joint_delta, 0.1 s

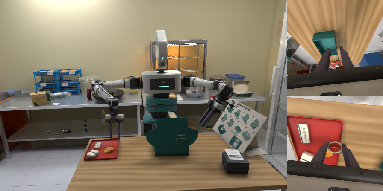R joints 99 79 -112 116 79 -70 42, 418 -386 75, 17 -1 -98, 7 100 0, 50. L joints 91 36 -80 54 116 -89 -71, 595 193 231, -2 -55 -84, 100 -3 0, 33. Torso joints 387. Base. Camera 1769 -197 768, -96 2 -27, 3 100 -3

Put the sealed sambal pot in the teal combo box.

R537405492510523481587497 L501500500501500499501500 T499 B500500500
